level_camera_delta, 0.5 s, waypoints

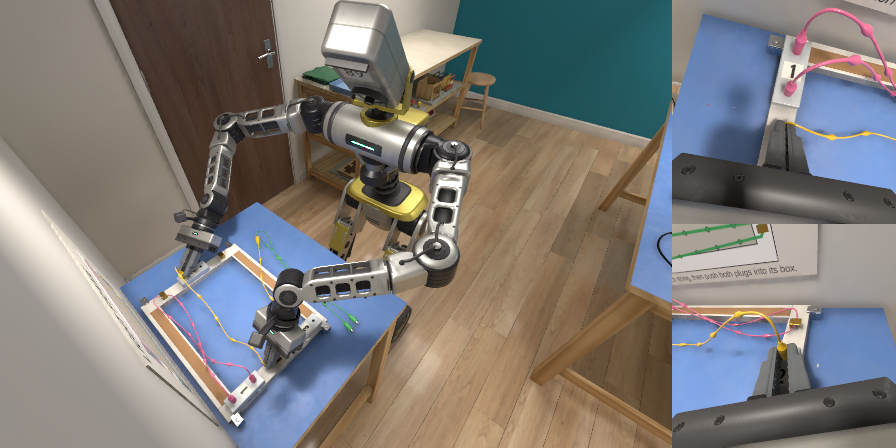R -429 688 508, -31 49 -81, -93 0 36, 10. L -157 703 268, -29 89 -35, -75 1 66, 1. Base. Camera 741, -1 71 71, 100 1 0

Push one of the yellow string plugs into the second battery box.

R501501501504500498490 L499501499500500500499 B500500500
